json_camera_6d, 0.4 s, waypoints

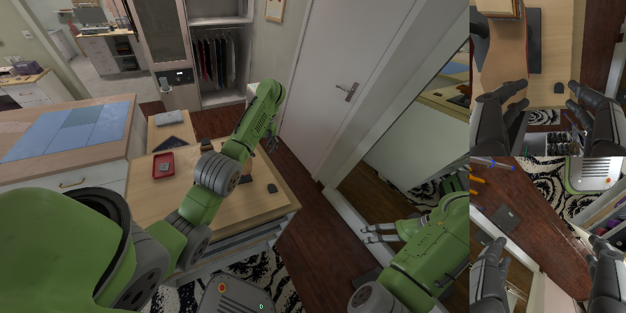R 528 296 532, 0 68 73, -94 -25 23, 126, tips 18 -74 147, 18 74 147, -18 74 147, -18 -74 147. L 115 -29 685, 0 69 73, 97 -18 17, 63, tips 18 39 146, 18 -40 146, -18 -39 147, -18 39 147. Base. Head 20 47. Camera 697, 0 -68 -73
{"right": {"position": [0.528, 0.296, 0.532], "rotation": [-0.341, 0.688, -0.641, -0.940, -0.250, 0.232], "gripper": 0.126, "thumb": [0.018, -0.074, 0.147], "index": [0.018, 0.074, 0.147], "middle": [-0.018, 0.074, 0.147], "ring": [-0.018, -0.074, 0.147]}, "left": {"position": [0.115, -0.029, 0.685], "rotation": [-0.251, -0.704, 0.664, 0.968, -0.183, 0.171], "gripper": 0.063, "thumb": [0.018, 0.039, 0.146], "index": [0.018, -0.040, 0.146], "middle": [-0.018, -0.039, 0.147], "ring": [-0.018, 0.039, 0.147]}, "base": [0.000, 0.000, 0.000], "head": [0.348, 0.819]}

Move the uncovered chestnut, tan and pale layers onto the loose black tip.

{"right": {"position": [0.528, 0.296, 0.532], "rotation": [-0.341, 0.687, -0.642, -0.940, -0.249, 0.232], "gripper": 0.126, "thumb": [0.018, -0.074, 0.147], "index": [0.018, 0.074, 0.147], "middle": [-0.018, 0.074, 0.147], "ring": [-0.018, -0.074, 0.147]}, "left": {"position": [0.001, -0.114, 0.764], "rotation": [-0.251, -0.707, 0.661, 0.968, -0.184, 0.171], "gripper": 0.064, "thumb": [0.019, 0.040, 0.146], "index": [0.018, -0.040, 0.146], "middle": [-0.018, -0.040, 0.147], "ring": [-0.018, 0.039, 0.147]}, "base": [0.000, 0.000, 0.000], "head": [0.347, 0.819]}
